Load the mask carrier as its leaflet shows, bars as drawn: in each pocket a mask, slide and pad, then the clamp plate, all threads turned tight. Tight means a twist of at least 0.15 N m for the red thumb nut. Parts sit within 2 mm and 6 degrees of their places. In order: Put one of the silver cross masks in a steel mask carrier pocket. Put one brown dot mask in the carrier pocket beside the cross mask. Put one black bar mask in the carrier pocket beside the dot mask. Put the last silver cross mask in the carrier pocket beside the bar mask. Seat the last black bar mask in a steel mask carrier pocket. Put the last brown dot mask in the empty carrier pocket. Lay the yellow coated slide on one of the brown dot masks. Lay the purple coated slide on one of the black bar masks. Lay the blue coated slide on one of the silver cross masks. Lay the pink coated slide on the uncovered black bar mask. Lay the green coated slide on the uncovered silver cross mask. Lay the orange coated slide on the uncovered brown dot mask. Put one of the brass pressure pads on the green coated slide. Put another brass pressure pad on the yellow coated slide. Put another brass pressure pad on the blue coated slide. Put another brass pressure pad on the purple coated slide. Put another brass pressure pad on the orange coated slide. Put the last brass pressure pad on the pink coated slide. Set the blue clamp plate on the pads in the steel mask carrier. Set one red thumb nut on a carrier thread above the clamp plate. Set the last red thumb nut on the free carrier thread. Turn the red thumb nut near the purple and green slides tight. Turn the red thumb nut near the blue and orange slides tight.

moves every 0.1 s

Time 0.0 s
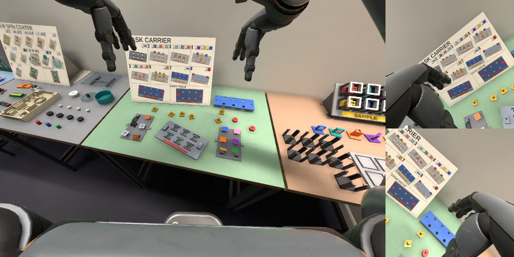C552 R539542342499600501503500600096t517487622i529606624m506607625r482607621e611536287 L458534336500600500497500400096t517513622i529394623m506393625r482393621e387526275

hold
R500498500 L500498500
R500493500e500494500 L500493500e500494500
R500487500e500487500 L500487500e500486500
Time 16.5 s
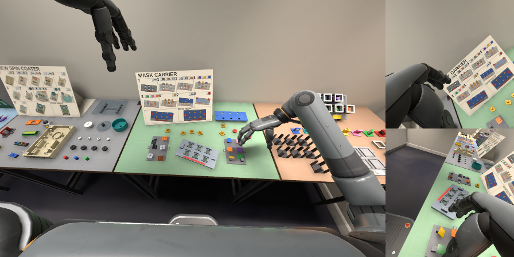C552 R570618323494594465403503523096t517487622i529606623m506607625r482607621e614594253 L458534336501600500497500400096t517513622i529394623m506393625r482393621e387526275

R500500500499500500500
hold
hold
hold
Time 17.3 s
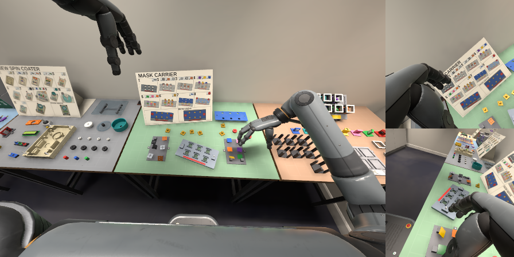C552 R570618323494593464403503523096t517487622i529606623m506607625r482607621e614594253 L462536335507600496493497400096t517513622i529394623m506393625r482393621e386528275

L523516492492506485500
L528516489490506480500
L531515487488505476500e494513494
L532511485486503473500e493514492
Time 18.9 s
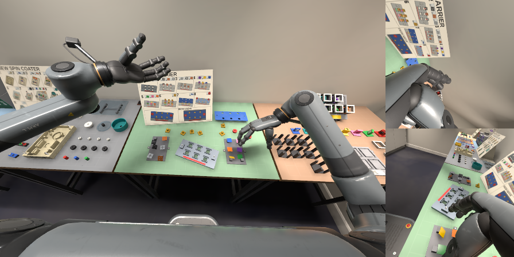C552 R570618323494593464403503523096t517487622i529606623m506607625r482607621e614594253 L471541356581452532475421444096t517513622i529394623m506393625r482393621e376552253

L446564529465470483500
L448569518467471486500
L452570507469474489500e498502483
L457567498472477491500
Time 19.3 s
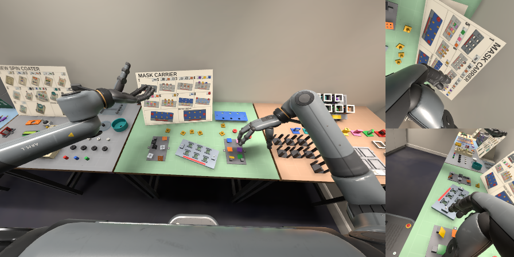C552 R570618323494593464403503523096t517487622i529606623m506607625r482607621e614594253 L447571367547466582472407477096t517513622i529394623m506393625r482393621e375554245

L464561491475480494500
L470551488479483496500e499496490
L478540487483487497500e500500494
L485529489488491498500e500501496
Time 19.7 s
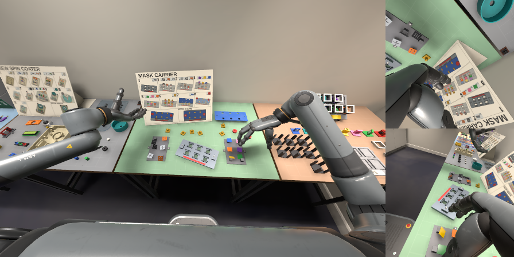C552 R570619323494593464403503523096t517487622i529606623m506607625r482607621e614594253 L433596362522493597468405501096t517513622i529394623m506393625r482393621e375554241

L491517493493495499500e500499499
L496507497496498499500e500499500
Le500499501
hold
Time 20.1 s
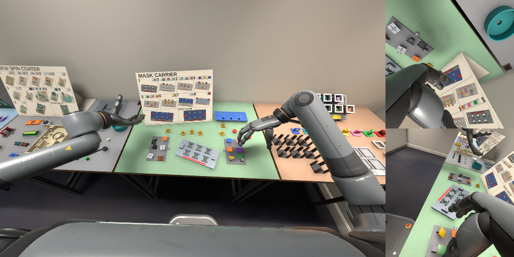C552 R570618323494593464403503523096t517487622i529606623m506607625r482607621e614594253 L430601360518500598467406506096t517513622i529394623m506393625r482393621e375554240

hold
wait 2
L500500500
L496501501498496498500
L489504503495490494500
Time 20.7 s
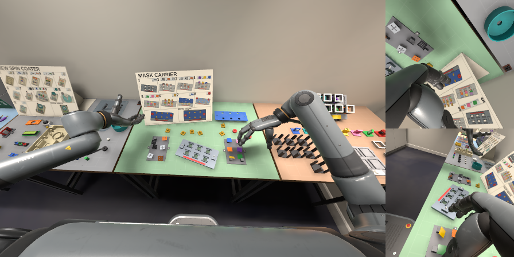C552 R570618323494593464403503523096t517487622i529606623m506607625r482607621e614594253 L430601361515501599465406506096t517513622i529394623m506393625r482393621e374554240

L482509505490483488500e501514502
L479515504484476482500e502521504
L481521499479472478500e503525505
L489527491474470474500e505528508
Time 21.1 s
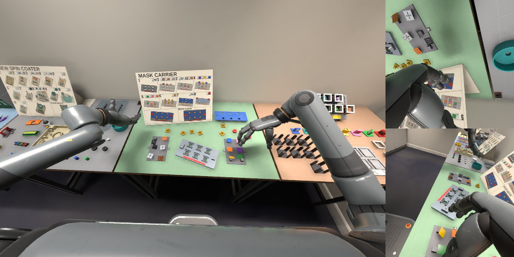C552 R570618323494593464403503523096t517487622i529606623m506607625r482607621e614594253 L421606362490519598445417510096t517513622i529394623m506393625r482393621e375562242

L501530483469470472500e507530512
L516528475465473472500e509531514
L531522467462479472500e512531517
L541513463461485474500e513529519
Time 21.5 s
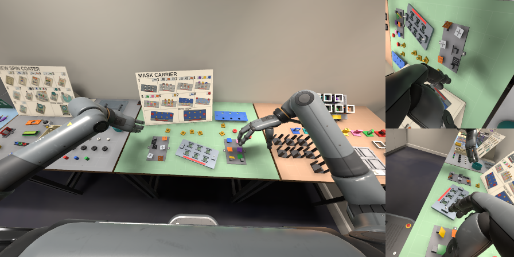C552 R570618323494593464403503523096t517487622i529606623m506607625r482607621e614594253 L426621349474576560409459512096t517513622i529394623m506393625r482393621e379576247

L545503461463491478500e514525520
L542495462467496483500e514522519
L535489467472500487500e513517517
L526488474478502490500e511513514
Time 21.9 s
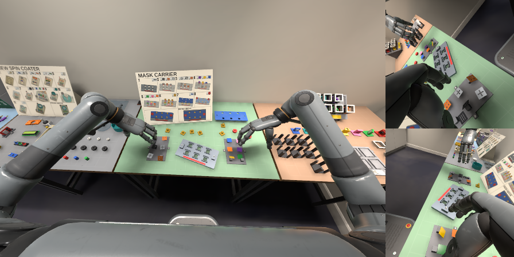C552 R570618323494593464403503523096t517487622i529606623m506607625r482607621e614594253 L445621332494599514402492517096t517513622i529394623m506393625r482393621e385585255

L517491483486502494500e508508510
L508495491493501497500e504504505
hold
hold
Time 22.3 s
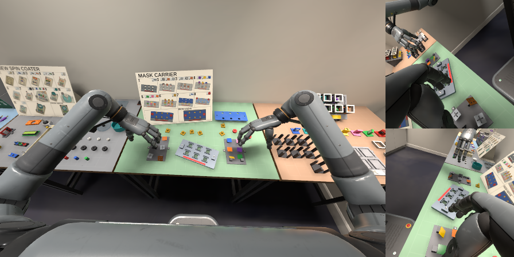C552 R570618323494593464403503523096t517487622i529606623m506607625r482607621e614594253 L449618326500600500402500519096t517513622i529394623m506393625r482393621e387588257

hold
hold
Lm500505500r500501500
Lm500529496r502518501
Lm500553478r504547491
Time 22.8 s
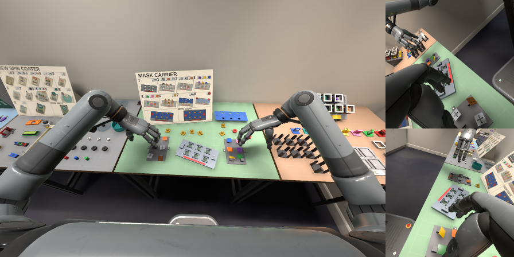C552 R570618323494593464403503523096t517487622i529606623m506607625r482607621e614594253 L449618326500600500402500519094t517513622i529394623m506411623r483403622e387588257

Li500501500m500554461r505563462
Lm500534456r503547446
hold
Lm500501488
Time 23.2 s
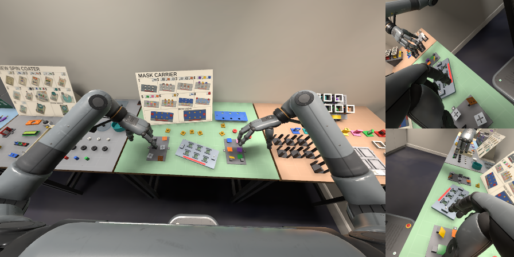C552 R570618323494593464403503523096t517487622i529606623m506607625r482607621e614594253 L449618326500600500402500519071t517513622i529395624m506456577r487460570e387588257

Lm500500496r500500494
Lt500498501i499506502
L500501500t500493502i499513502
L500502500t500489502i499516499
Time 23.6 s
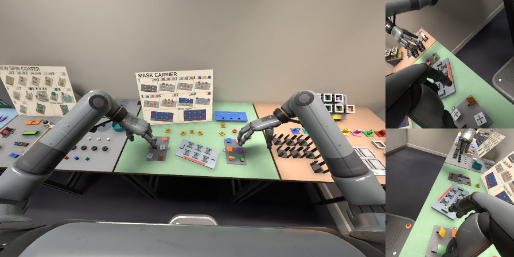C552 R570618323494593464403503523096t517487622i529606623m506607625r482607621e614594253 L449618326500600500402500519063t517509623i528404626m506456575r487460567e387588257

L500504500t500490501i499511497
L500505500t500489499i500509491
L500505499t500490493i499511485
L500506499t500489488i499511487
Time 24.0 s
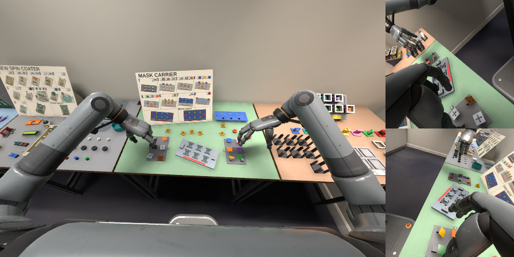C552 R570618323494593464403503523096t517487622i529606623m506607625r482607621e614594253 L449620326500600500402500519039t517494621i527421613m506456575r487460567e387588257

L500508500t500488485i499510492
L500509500t500489489i499509498
L500511499t500489494i500505500
L500512499t500491498i500504500
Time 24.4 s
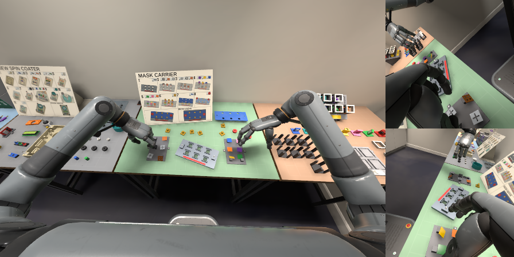C552 R570618323494593464403503523096t517487622i529606623m506607625r482607621e614594253 L449625326500600500402500519021t517481608i526430609m506456575r487460567e388589256

L500512500t500497499i499505499m500501499
L500513500t500502500i500501500m500501500
L500515499500501500500t500499500i500501500
L500515499t500497501i500499501
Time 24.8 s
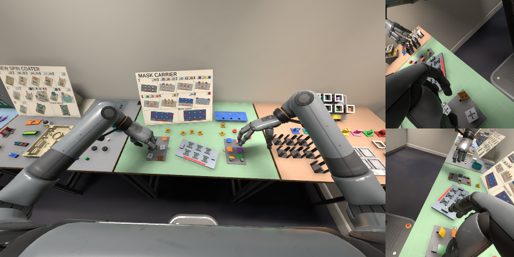C552 R570618323494593464403503523096t517487622i529606623m506607625r482607621e614594253 L449631326500600500402500520018t517478607i526432609m506457575r487460567e389591255

L500515500t501494499i500506498m500500498r500499499
L500514499t500499500i500499500m500499500r500499500
L500513499t500499500i500499500
L500513499m500500501r500500501
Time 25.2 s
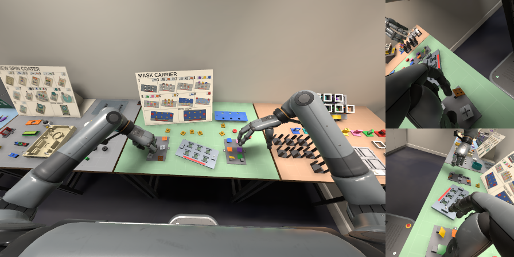C552 R570618323494593464403503523096t517487622i529606623m506607625r482607621e614594253 L450636326500600500402500520014t518475607i526433608m506456575r487459566e390593254

L500512499
L500510500
L500509500
L501509500
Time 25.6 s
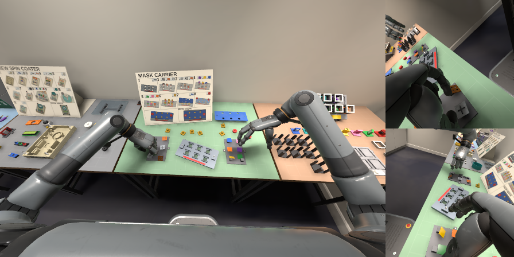C552 R570618323494593464403503523096t517487622i529606623m506607625r482607621e614594253 L450642326500600500402500520014t518475608i526432609m506456575r487460567e390594253

L501508500
L500507500
L499506499
L500506499
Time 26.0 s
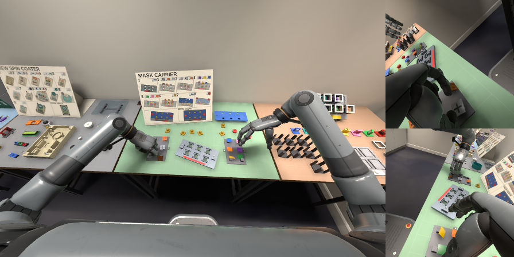C552 R570618323494593464403503523096t517487622i529606623m506607625r482607621e614594253 L450645325501600500402501520014t518475608i526432609m506456575r487460567e391595253

L500505500
L500503500
L500502500
L500502500
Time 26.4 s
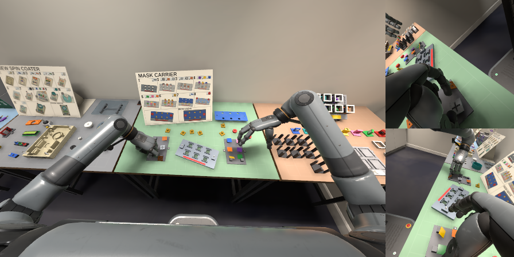C552 R570618323494593464403503523096t517487622i529606623m506607625r482607621e614594253 L450646326500600500402500520014t518475608i526432609m506456575r487460567e391595253

hold
L500501500
hold
hold
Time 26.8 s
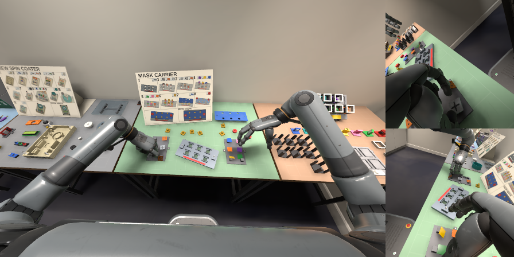C552 R570618323494593464403503523096t517487622i529606623m506607625r482607621e614594253 L450647326500600500402500520014t518475608i526432609m506456575r487460567e392595253

L499502499
L498505498500499501500
L498507499
L499506499500500500500t500497500i500502500
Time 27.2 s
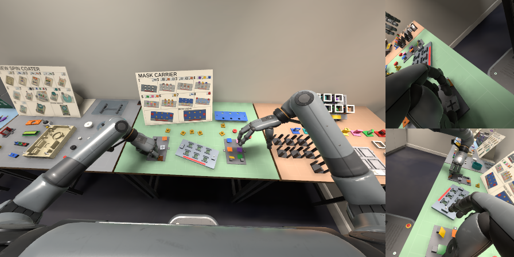C552 R570618323494593464403503523096t517487622i529606623m506607625r482607621e614594253 L449649325500600500402500519014t518475608i526432609m506456575r487460567e392596252

L500504500t500495500i500505500
L500503500
Li500505500
Lt500502500i500501500
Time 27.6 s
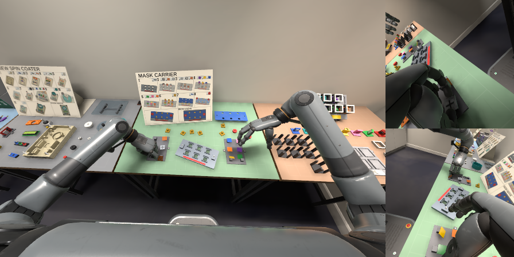C552 R570618323494593464403503523096t517487622i529606623m506607625r482607621e614594254 L449650325500600500402500519009t517472608i525436609m506456575r487460567e392596252

Lt500499499i500502499m500500498r500500499
Lt500498498i500502498m500500497r500500497
Lt501496499i500503499
Lm500500497r500500497
